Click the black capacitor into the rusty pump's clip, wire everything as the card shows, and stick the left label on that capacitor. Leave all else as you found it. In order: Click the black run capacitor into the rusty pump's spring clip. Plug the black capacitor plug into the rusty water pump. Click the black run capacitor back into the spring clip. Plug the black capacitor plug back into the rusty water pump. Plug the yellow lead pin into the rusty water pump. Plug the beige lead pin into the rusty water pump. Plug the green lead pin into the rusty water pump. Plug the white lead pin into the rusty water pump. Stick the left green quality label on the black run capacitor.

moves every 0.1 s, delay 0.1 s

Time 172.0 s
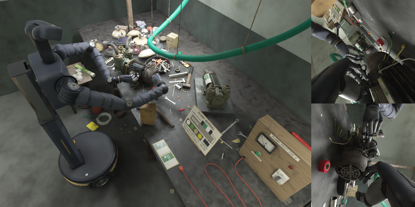C547 R496760557535546582416476549026t515526625i524567625m506567625r490540566l478539559e442728458 L448761571563495577422497563011t515467623i524441624m501441624r490457556l478459551e358711597

hold
Lt503469485m502522487
hold
hold
hold
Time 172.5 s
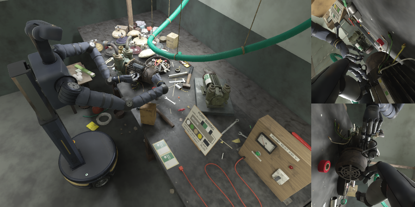C547 R496760557535546582416476549026t515526625i524567625m506567625r490540566l478539559e442728458 L448761571563495578422497563012t516466623i525441624m506438626r490457556l478459551e358711597

hold
Rt500499500i500501501m500501500 L497498489496500500500
L495498479492499501500
Ri500501500 L496500477488498502500
L498503481485497503500
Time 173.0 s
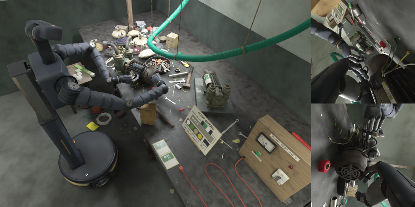C547 R496760557535546582416476549028t515525625i524568626m506568625r490540566l478539559e442728458 L447761565562503578422502562012t516467623i525441624m507437626r490457556l478459551e359713596

L500504486483497503500
R499499499 L501505490483498503500t501469485i497511496m498524485e500501499
R493495495496498498500 L501506492483498504500
R487490489491495496500e508495475 L502505493483498504500
R483486484487493495500 L502505493483498504500
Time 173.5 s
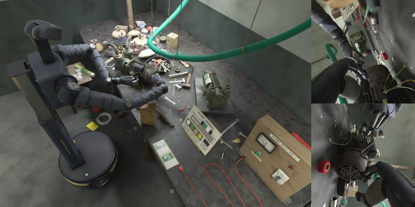C547 R494759555534549580415480549028t515525625i524568625m506568625r490540566l478539559e444727452 L447765559557533576418515555012t517467624i525441624m506438626r490457556l478459551e359715595

R481483483486492494500 L502505493483498503500
R480485483486492493500 L502505493483498503500
R480489484487492491500 L502505494483498504500
R483495487491492488500 L502505494483498504500
R486501489494492486500 L502505493483498504500t498468485e499500501
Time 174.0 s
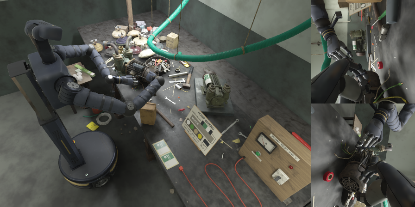C547 R484753546532563571408504538028t515525625i524568625m506568625r490540566l478539559e448720439 L448769555550559563414526544012t518467624i525440625m506438625r490457556l478459551e356717595

R487504491496492485500 L503505494483498504500e499499501
R488505491497493485500 L503504494483497504500e498501501
R488505491497493484500 L503504494483497503500e497502501
R487505491496492484500 L503504494483498503500
R487505491496493484500e502492487 L504503495483498504500
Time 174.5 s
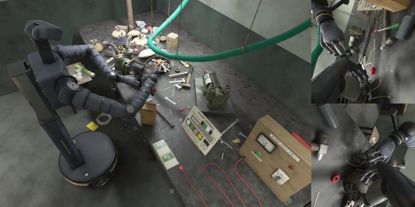C547 R477755541540557572409535523028t515525625i524568625m506568625r490540566l478539559e449719431 L450773551542580542410532530012t518467624i525440625m506438625r490457556l478459551e355717596

R488505491497493484500 L504503494483498504500
R488505491497493485500 L504503494483498504500
R487505491496493485500 L503503494484498504500
R488505491496493484500 L503503495484498503500t498469486
R488505491496493484500 L503504495484498503500
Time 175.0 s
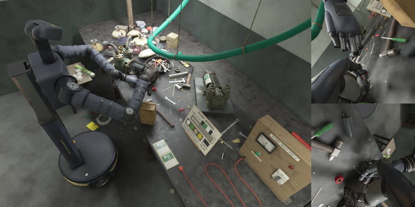C547 R470758536547549574422562509028t515525625i524568625m506568625r490540566l478539559e449716424 L451775547534593515407532515012t517467624i525441624m506438625r490457556l478459551e354718596

R488505491496493484500 L503504495485498503500
R487506491496493484500 L502503497489498502500
R488506490496493484500 L501501498494499501500i497509496m498525485
R488505490496493484500
R487506491497493484500
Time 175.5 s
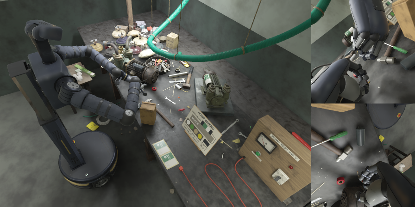C547 R464760531550539577445583494028t515525625i524568625m506568625r490540566l478539559e448716419 L453777544530595497405530506012t513467624i524442624m507437625r490457556l478459551e353720596

R487508493497493484500 Lt504468485i498507497
R484515498499496484500
R480521504503500483500
R477525508505501483500
R477526509506502484500
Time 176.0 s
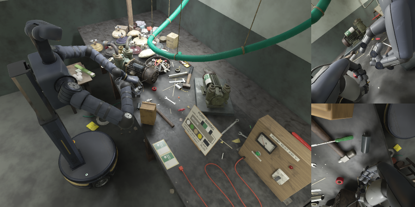C547 R455768530554523581474596491028t515525625i524568625m506568625r490540566l478539559e443725419 L453777544530595497405530506011t512466623i524441624m507438625r490457556l478459551e353720596

R480524508505502485500 Lt506470486i498509497
R482522507504502487500
R486517506504502490500
R489512504503501492500
R494506502
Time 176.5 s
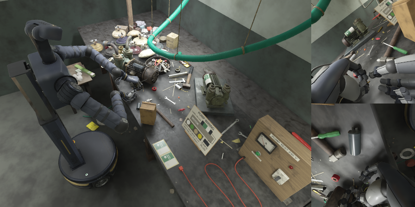C547 R446778534560502580497600500028t515525625i524568625m506568625r490540566l478539559e434740424 L453777544530595497405530506012t515467623i524441624m507437625r490457556l478459551e353720596

R498502500
hold
hold
hold
R501500501501499500500
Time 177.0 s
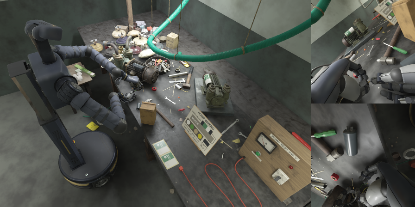C547 R445779534560500580499600500028t515525625i524568625m506568625r490540566l478539559e434740424 L453777544530595497405530506013t515467623i524441624m507437625r490457556l478459551e353720596

R507500506502495500500
R513500511502492501500 Li498509497m497526484
R513499512502493501500
R510499511502495501500
R507500510
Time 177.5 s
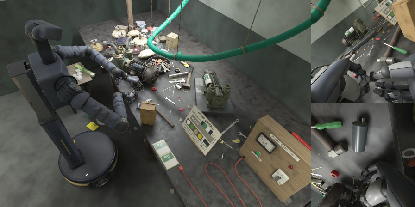C547 R450779539552498585498600503028t515525625i524568625m506568625r490540566l478539559e437737425 L453777544530595497405530506013t515467623i524441624m507437625r490457556l478459551e353720596

R506499509
R505499509
R505500508
R503500505
hold
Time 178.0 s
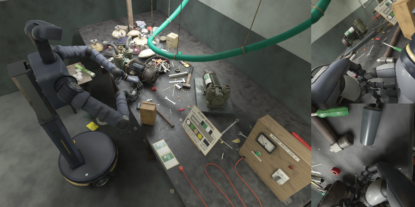C547 R453779544551498586498600504028t515525625i524568625m506568625r490540566l478539559e438736429 L453777544530595497405530506013t516467623i524441624m507437625r490457556l478459551e353720596

hold
hold
Rt500506500i500495500m500495500
hold
Rt500506500i500495500m500495500
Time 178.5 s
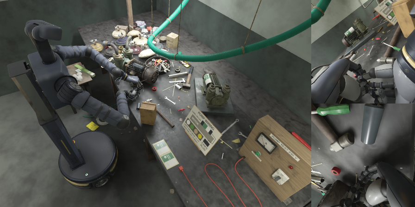C547 R453779544551498586498600504023t515528625i524566625m506566626r490540566l478539559e438736429 L453777544530595497405530506013t516467623i524441624m507437625r490457556l478459551e353720596

Rt500506500i500495500m500494500
Rt500505500i500495500m500495500
Rt500505500i499495500m500494500
Rt500500499i499495500m500499499
Rt501506498i499498499m500497498
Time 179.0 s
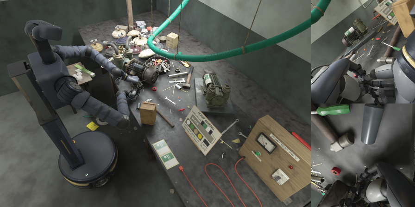C547 R453779544551498586498600504011t515533625i524559626m506559626r490540566l478539559e438736429 L453777544530595497405530506013t516467623i524441624m507437625r490457556l478459551e353720596

Rt501515495i499495498m499494497r500500498l501501499
Rt502524491i498491496m499490495r500500497l501501497
Rt503525491i498489496m499489495
Rt503523491r500500497l501500497
Rr500500497
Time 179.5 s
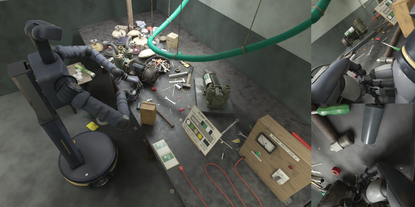C547 R453779544551498586498600504008t515535624i523559625m506559625r490540563l479539556e438736429 L453777544530595497405530506013t516467623i524441624m507437625r490457556l478459551e353720596

Rl500500498 Lt503469486i498508497m498526483
Rr500500497l500500498
hold
Rr500501497l500501498 L500500500
Lt501482494i499505499m500515492
L500500500500499500500t500498500i500501500m500502500
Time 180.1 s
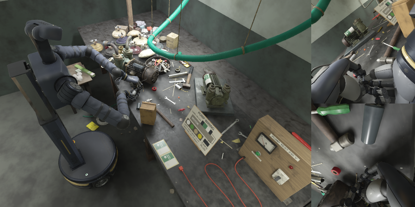C547 R453779544551498586498600504008t515535624i523559625m506559625r490541558l479540553e438736429 L453777544530595497405530506013t516467624i523441624m506438625r490457556l478459551e353720596

Rr500501499l500501499 Lt500501500i500499500m500499500
Lt500502500i500497500m500498500
Lt500503499i500495500m500497499
Rt502523491r500501499l500501499 Lt500508500i500491500m500494499r500501502l500501501
Lt500509500i500488500m500492499r500503503l500501503
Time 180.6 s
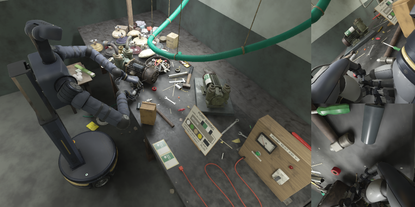C547 R453779544551498586498600504008t516535624i523559625m506558625r490542557l478541551e438736429 L453777544530595497405530506020t516471624i523437624m506433625r490457556l478459551e353720596

Lt500506501i500492501m500495500r500502506
Li500497501m500499501r500500504l501501506
Lr500500503l501500504
Lr500500502l500500503
Rt500523491m500491496r499501500 Lr500500502l500500502
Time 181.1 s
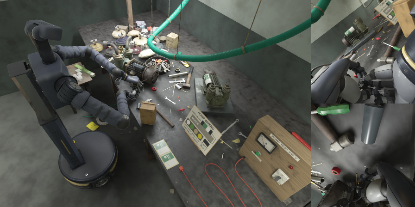C547 R453779544551498586498600504008t516535624i523559625m506558625r490542556l478542551e438736429 L453777544530595497405530505035t515478624i523428625m506428626r490459562l479460557e353720596

L500500500498499502500r500500502
L501500501495497506500r500500502
L502500502492495509500r500500502l501500501e510487500
L502500503491494510500
L502500503491493510500l500501501
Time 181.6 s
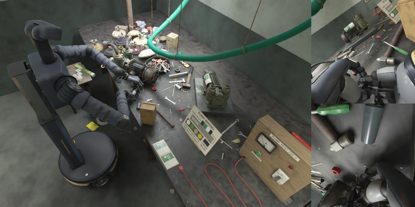C547 R453779544551498586498600504008t515535624i523559625m506558625r490543556l478542551e438736429 L453777545521597490402521498035t516478624i523428625m506428626r490459565l479460559e356716596

L502501503491493511500
L502500503492494510500r500501500
L501501503492495510500
L501500502493496508500l501500500
L501500501
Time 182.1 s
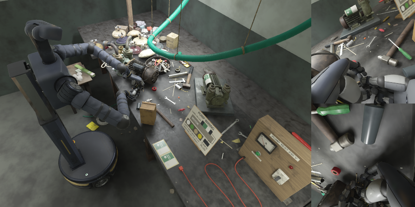C547 R453779544551498586498600504008t515535624i523559625m506558625r490543556l478542551e438736429 L453778546504597475401500485035t516478624i523428625m506428626r490460566l478461560e360712595

hold
hold
L500500500500499500500
hold
hold
